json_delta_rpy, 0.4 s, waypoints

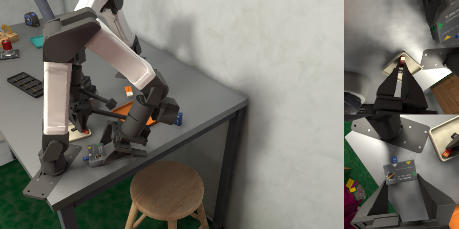R 172 -224 21, -39 -20 -90, -51 86 2, 75. L 66 -145 20, -12 -12 -99, -21 -97 14, 11. Camera 512 -836 660, -19 78 -60, 97 25 2

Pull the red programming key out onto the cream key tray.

{"right": {"position": {"x": 0.1, "y": 0.0, "z": 0.0}}, "left": {"position": {"x": -0.9, "y": 0.6, "z": -1.0}, "rotation": {"roll": 0.1, "pitch": 0.0, "yaw": 0.4}, "grip": 0.35}}
